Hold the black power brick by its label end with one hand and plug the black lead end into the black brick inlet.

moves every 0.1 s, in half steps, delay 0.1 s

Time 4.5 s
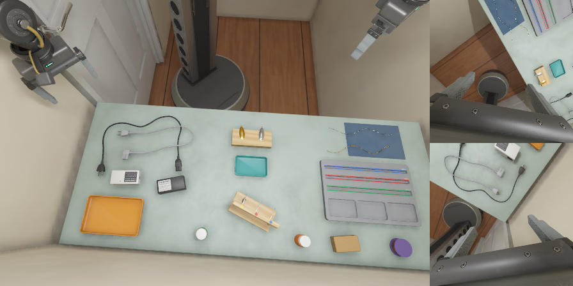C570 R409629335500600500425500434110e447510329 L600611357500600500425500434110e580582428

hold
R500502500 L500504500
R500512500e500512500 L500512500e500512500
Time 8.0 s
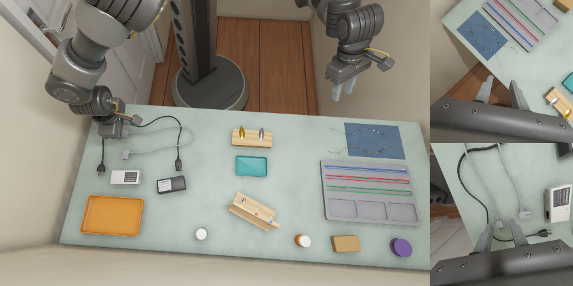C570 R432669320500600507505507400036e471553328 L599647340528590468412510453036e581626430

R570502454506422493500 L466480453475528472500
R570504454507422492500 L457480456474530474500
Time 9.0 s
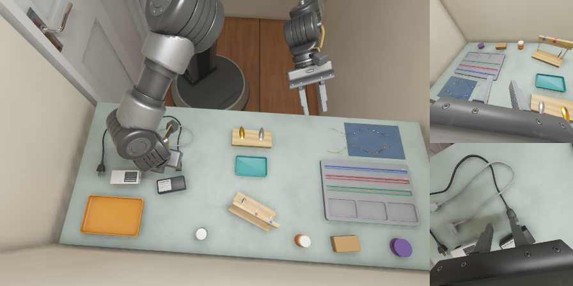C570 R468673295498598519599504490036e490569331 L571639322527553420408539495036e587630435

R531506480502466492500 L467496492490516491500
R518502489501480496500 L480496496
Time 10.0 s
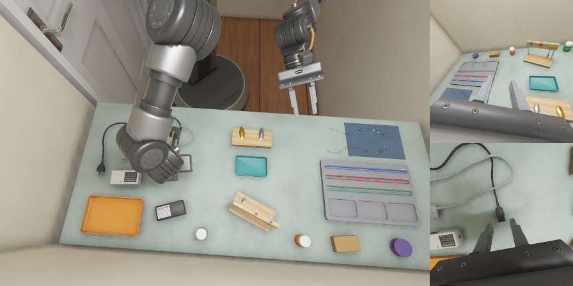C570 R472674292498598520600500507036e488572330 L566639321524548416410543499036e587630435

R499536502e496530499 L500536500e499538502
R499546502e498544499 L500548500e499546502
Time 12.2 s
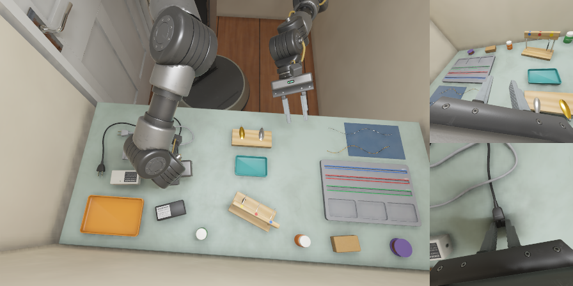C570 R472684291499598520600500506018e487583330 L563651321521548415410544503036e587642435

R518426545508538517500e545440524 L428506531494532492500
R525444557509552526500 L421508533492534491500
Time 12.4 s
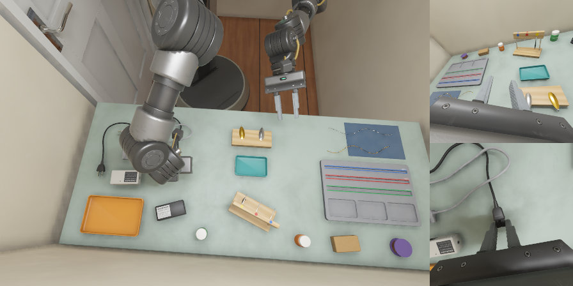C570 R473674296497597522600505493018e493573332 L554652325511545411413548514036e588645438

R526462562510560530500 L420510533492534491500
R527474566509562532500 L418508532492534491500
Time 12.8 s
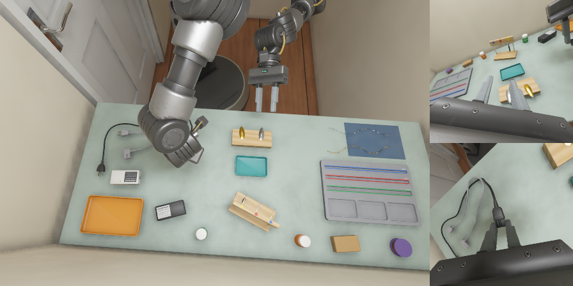C570 R478668307489595530588524459018e500567337 L540653331494541409420553529036e588648441

R527474566504560537500e548480535 L418506537488532490500
R527474566501558538500e548486535 L419506535488532490500
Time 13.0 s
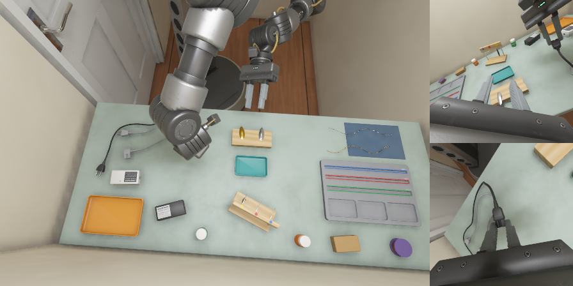C570 R481665315483592535569537438018e507562342 L529654335483536408427558537036e589650443

R527474566501558540500e546492534 L419508535486532490500
R527476564501556540500e546492536 L421506533486530492500
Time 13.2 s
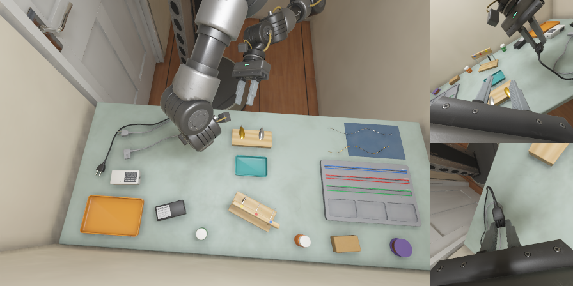C570 R483662320479590538554544428018e510562344 L523655338476534409432562541036e589650443

R526476562499554539500e540498533 L426506533485528494500
R523478557498548537500e535494531 L433504528485526494500
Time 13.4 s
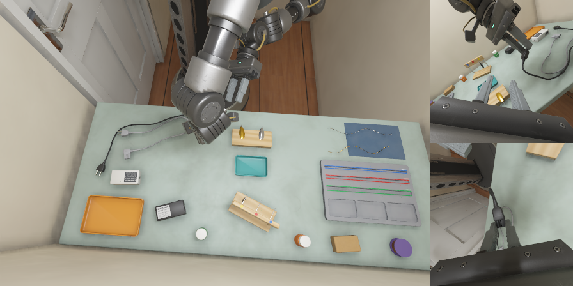C570 R486660327474587543533549420018e515561348 L515655341468530410439566544036e589651444

R519480549497542532500 L445506525487522494500
R515484540497532526500 L456504521491518495500
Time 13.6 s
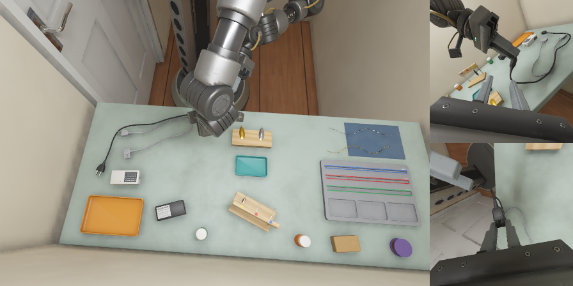C570 R489657333470583547508551414018e520559353 L507656345459526412445570546036e588652444

R512488529498524520500 L466504517493514496500
R508492517499514512500 L479502508
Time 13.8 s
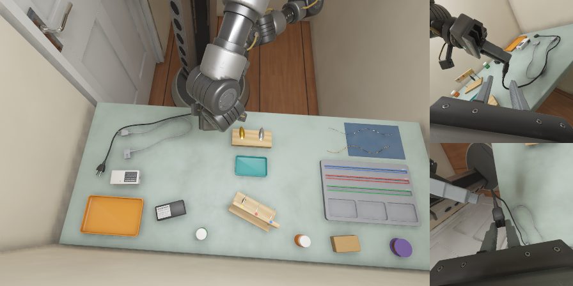C570 R490656336468582548499550414018e521559354 L504656346456524414448572547036e587652444

R504496507 L491500504498502499500
R501498502500502500500
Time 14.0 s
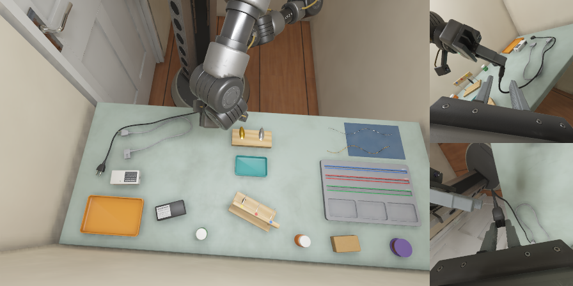C570 R491656337467581549493550414018e521558355 L502656347454523414450573547036e587652444

R500500500
hold
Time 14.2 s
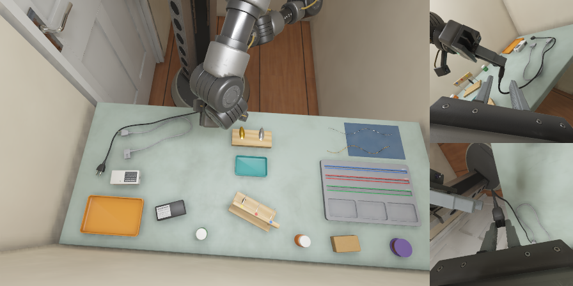C570 R491656338468581549493550414018e522558355 L502656347454523414450573546036e586652444

hold
hold
hold
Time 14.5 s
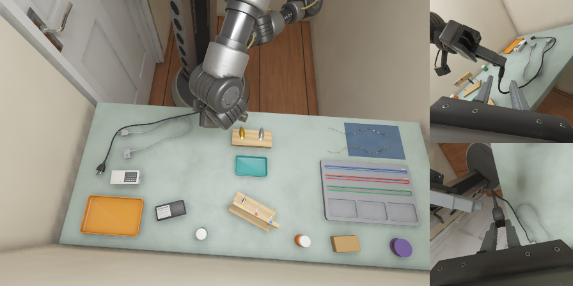C570 R491656338468581550493550414018e521558355 L502656347454523414450573547036e587652444

hold
hold
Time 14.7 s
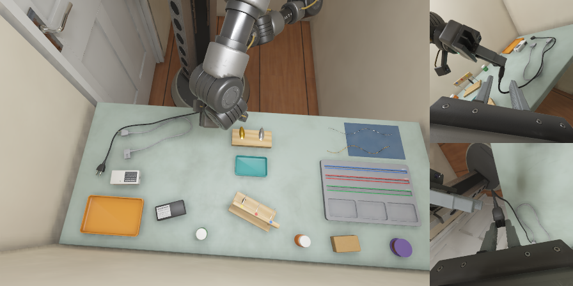C570 R491656338468581550493550414018e521558355 L502656347454523414450573546036e587652444

L492504485501498498500
L484506468499496496500
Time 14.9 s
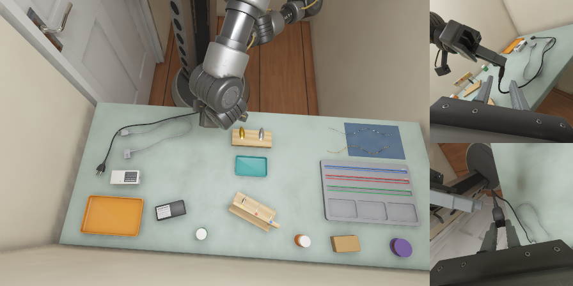C570 R491656338468581549493550414018e521558355 L502657346455524414450573546036e586652443

L476508460
L478510462501498498500
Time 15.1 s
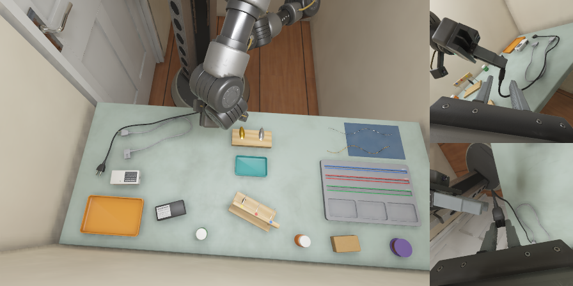C570 R491656338468581549493550414018e521558355 L499658342456524413450574545036e582651441

L482508468e475486478
L488506476
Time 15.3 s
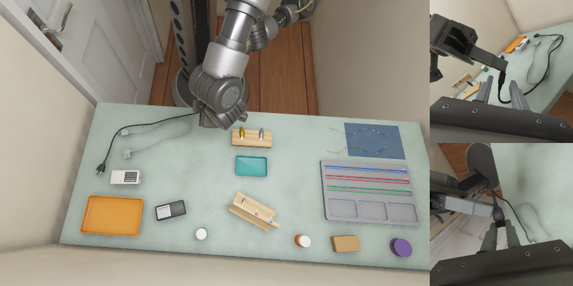C570 R491656337468581550493550414018e521558355 L497659338457524413450574546036e579650438

L494502486
L497500495
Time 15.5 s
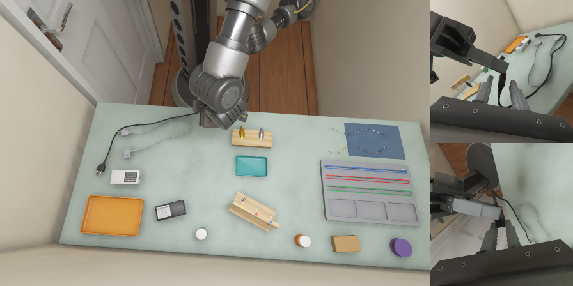C570 R491656338468581550493550414018e521558355 L497659337457524413450574546036e577649437

hold
L502500501500500500464
hold
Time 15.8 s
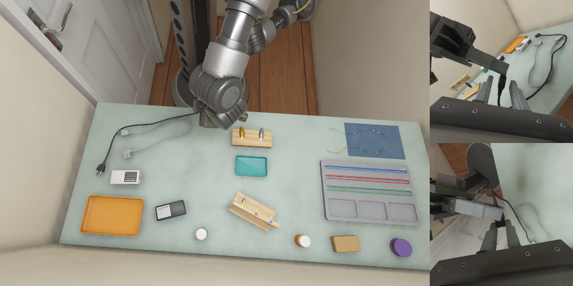C570 R491656338468581550493550414018e521558355 L496659336457524413450574546036e577649437

hold
hold
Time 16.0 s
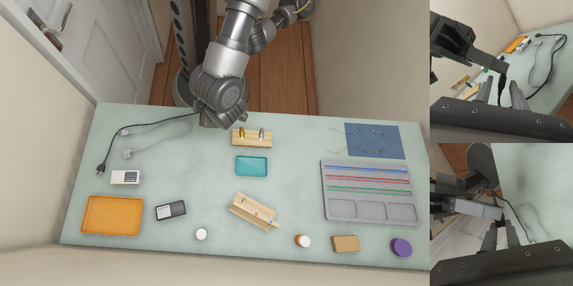C570 R491656338468581550493550414018e521558355 L497659336457524413450574546029e577649437

hold
hold
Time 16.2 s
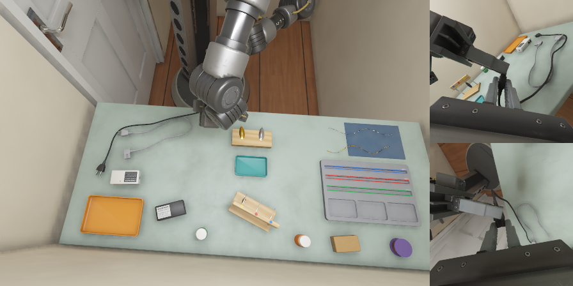C570 R491656337468581550493550414019e521558355 L497659336457524413450574546012e577649437

R500500500500500500517
hold
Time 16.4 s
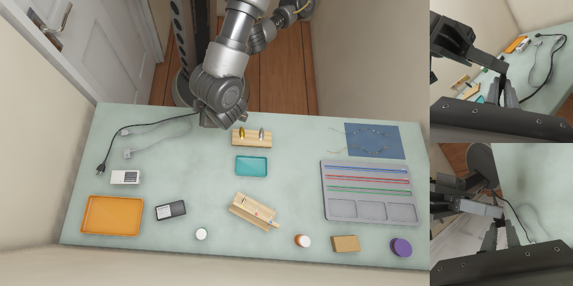C570 R491656338468581549493550414018e521558355 L497659336457524413450574546011e577649437

hold
hold
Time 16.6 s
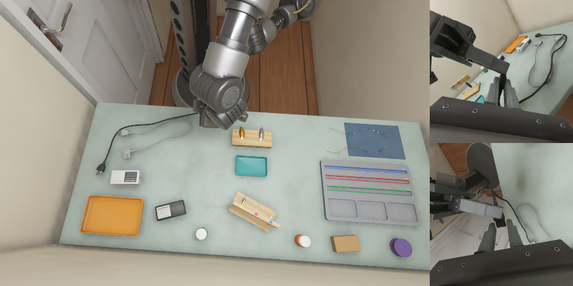C570 R491656337468581549493550414031e521558355 L497659336457524413450574546011e577649437

hold
hold
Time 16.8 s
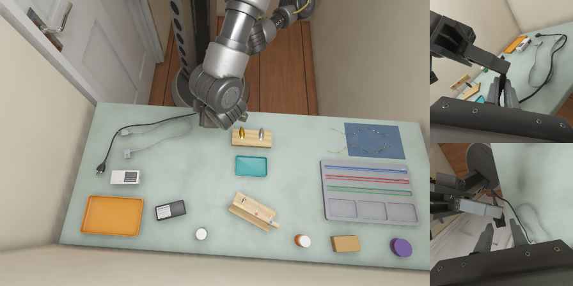C570 R491656337468581549493550414035e521558355 L497659336457524413450574546011e577649437

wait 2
R503468482
R505442460501494498500
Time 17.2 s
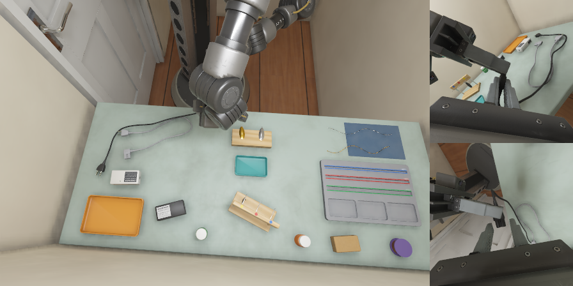C570 R491656337468581550493550414035e521558355 L497659336457524413450574546011e577649437

R497448439504472485500
R485478431508448471500 L499500502501500502500
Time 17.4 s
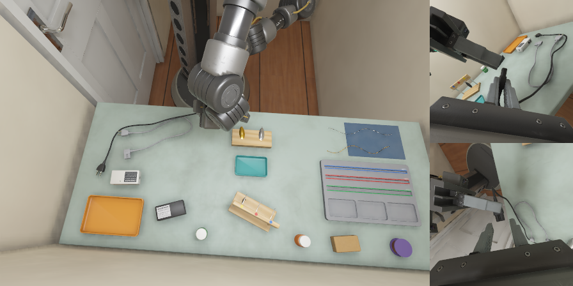C570 R491650334468581549495550414035e519554354 L497659336457524413450574546011e577649437

R476504426513434464500 L501500502510498522500
R473518429513428462534 L503500503523498544500
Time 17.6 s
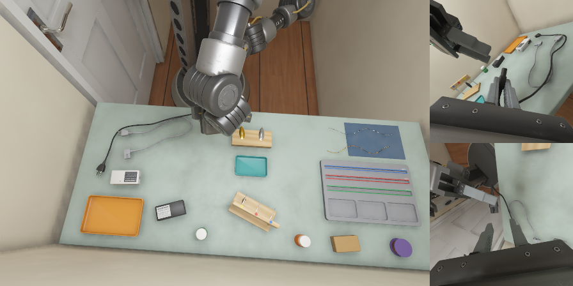C570 R490647327467583546514552416035e516554352 L497659337457524413450573546011e577649437

R471524435513424464500 L502500507532498561500
R470526437510424465500 L504498509538498569500
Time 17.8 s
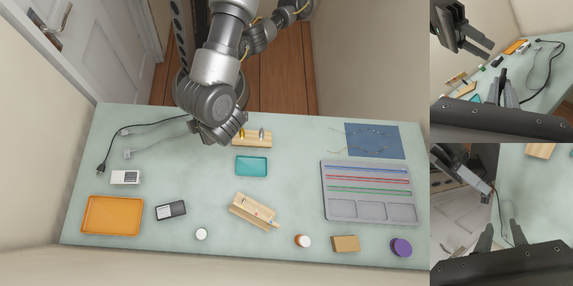C570 R487649319467585542542553426035e514558349 L497659337454524415439562550011e576651439

R472526438511424468500 L505498510541496573500
R471526435511422470500 L505498510543496573500e486524521
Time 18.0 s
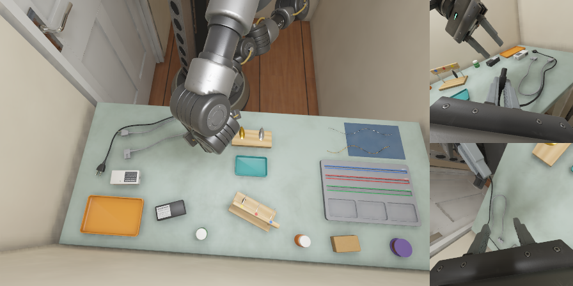C570 R483652311468588535571547448065e512564345 L497659338448523418424531557011e574656444

R471526435510422474500 L502500509548498572500e492514512
R471526435511420476500e476532476 L504500507550500571500e501504504
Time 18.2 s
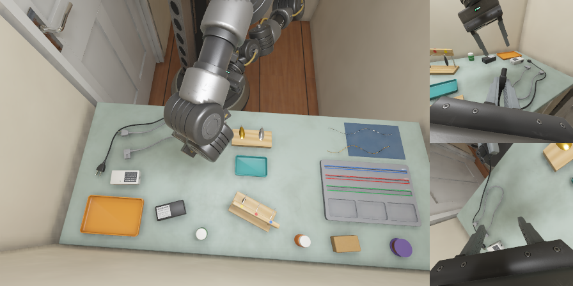C570 R481654306468589531584542465069e511567343 L498659339444522420419509558011e573658445

R473524436511420476500 L505498510553500570500e499502504
R471524435511420478500 L505498512553500568500e506498502
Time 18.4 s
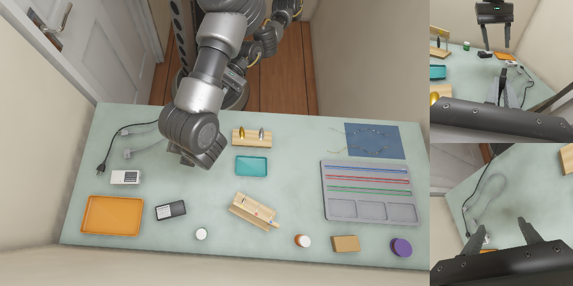C570 R478657299468591526593535492069e509570341 L498659339439521424421478557011e573658445

R471524435509418482500 L503500511556500566500e502498499
R473524436511418484500e465530477 L504500507556500564500e506496495
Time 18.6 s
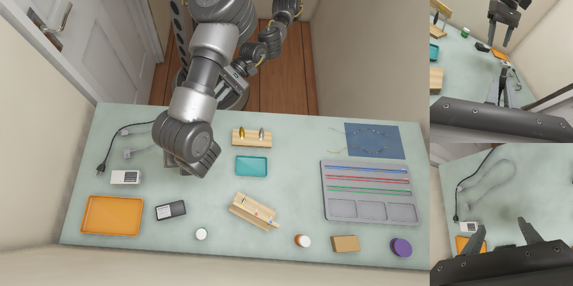C570 R475659293468593521594528520069e505574338 L499659341434520427430449550011e573658446

R473524436510418486500 L506498508559500563500e504494495
R471524435510418486500 L505498510558502559500e502494494
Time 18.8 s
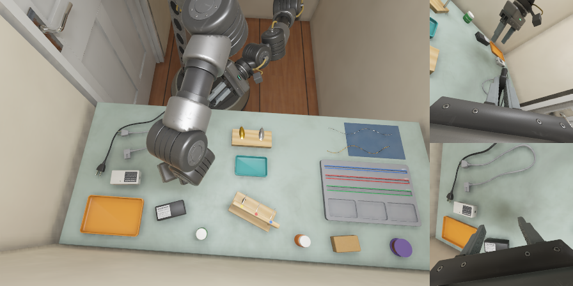C570 R473662286468594515585521548069e501578336 L499659342430518431444426537011e573658446

R471524435510416488500 L503498511555502554500e507492492
R471524435509418492500 L502500507549502546500e505492491
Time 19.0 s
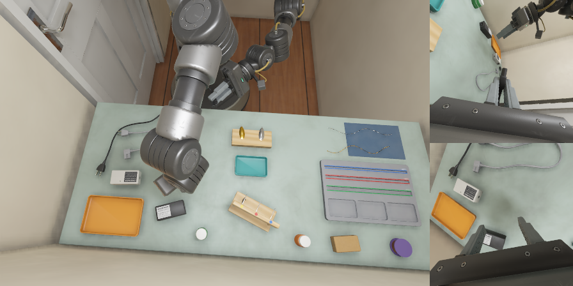C570 R469665278470595508563514576069e493583332 L500659343425516436466407516011e574657445

R473524434508418494500e438534478 L505500506542502535500
R475524436509420496500e425530478 L503498505531502528500
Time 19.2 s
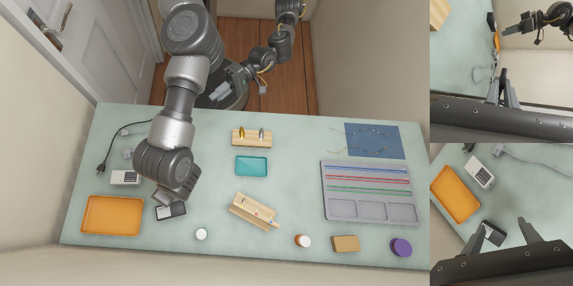C570 R466667271470595503539509592069e487587330 L500659343422515439481402500011e574657444

R476520441507426498500e423530479 L501498504518502516500
R478518448504436499500
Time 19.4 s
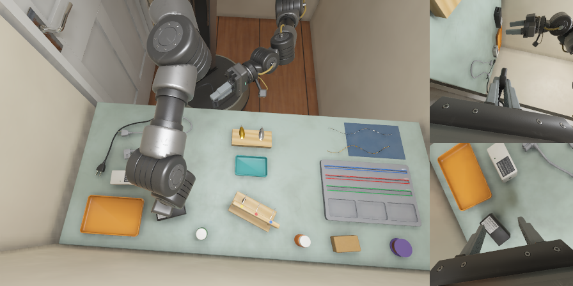C570 R463670265471596498512506599069e479590327 L500658344420514441490401490011e573656444

R483516460504448501500
R488510469504462501500
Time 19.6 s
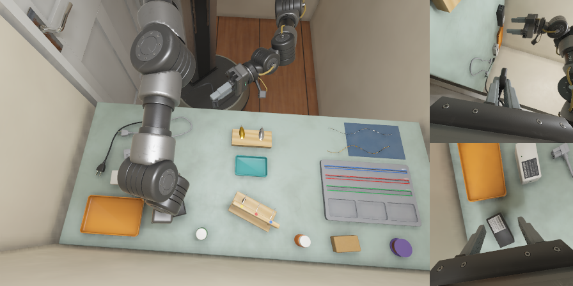C570 R462671261472596495495504600069e475592327 L500658344420514442490401489011e573656444

R493504481502478501500 L502500501
R498500491500490500500
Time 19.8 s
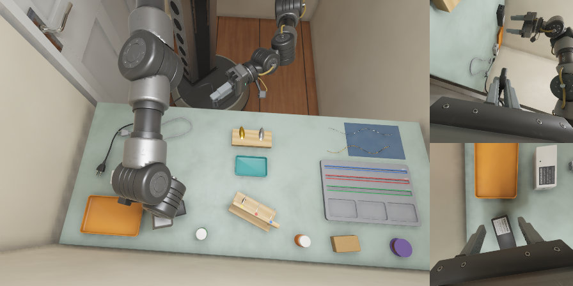C570 R460673258472596492480502598069e469594326 L500658344420515442490401489011e573656444

hold
hold
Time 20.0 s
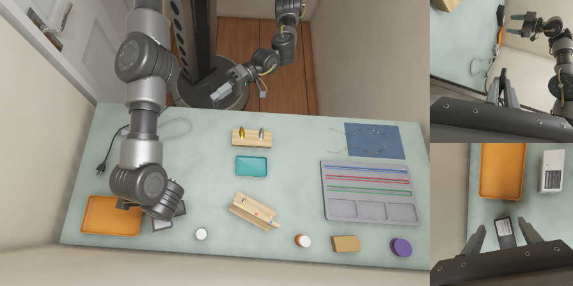C570 R460673257472596491476502597069e467595326 L500659344420515442490401489011e573656444

hold
R500500500
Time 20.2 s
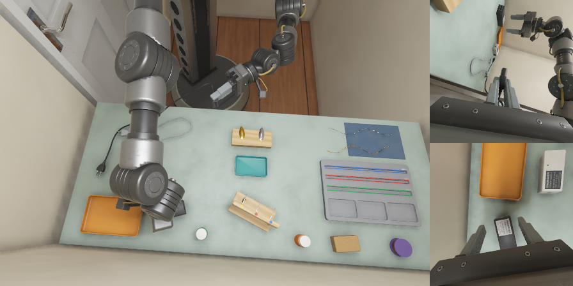C570 R460673256472596491476502597069e467595326 L500659344420515442490401489011e574656444

hold
hold
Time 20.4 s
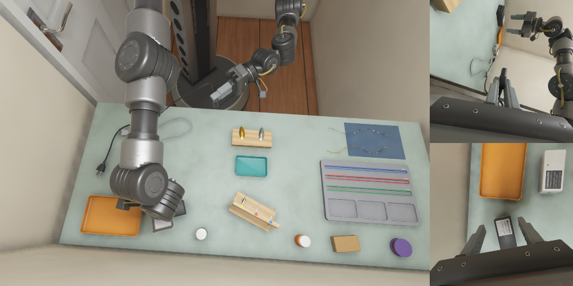C570 R460673256472596491476502597069e467595326 L500659344420515442490401489011e574656444

hold
hold
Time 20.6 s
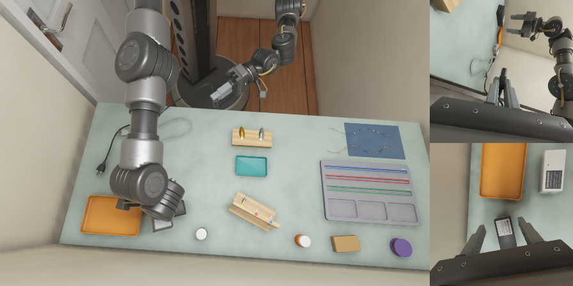C570 R460673256472596491476502597069e467595326 L500659344420515442490401489011e574656444

hold
hold
R499522502
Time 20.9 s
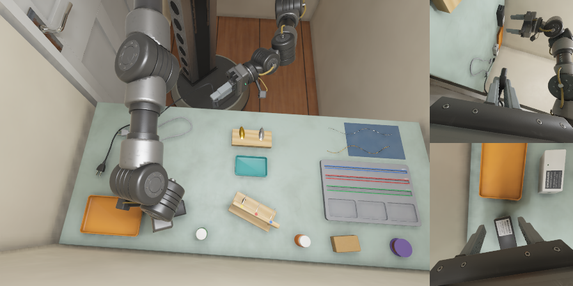C570 R460673256472596491476502597069e467595326 L500659344420515442490401489011e574656444

R499542502
R499554502
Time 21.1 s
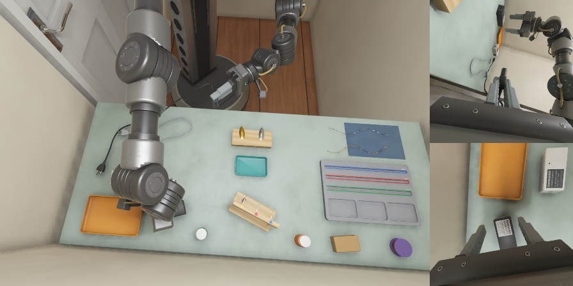C570 R460677257472596491476502597069e467598326 L500658344420515442490401489011e574656444

R500548500502500501500
R502540501
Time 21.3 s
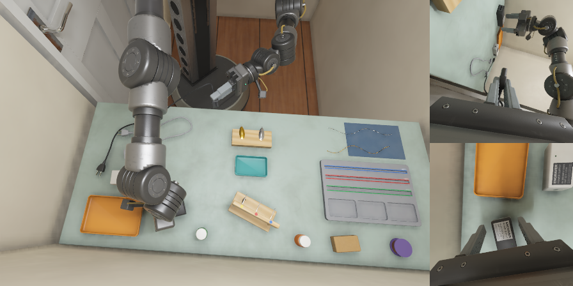C570 R460681257472596491476502597069e467599326 L500659344420515442490401489011e574656444

R502528501
R500516500
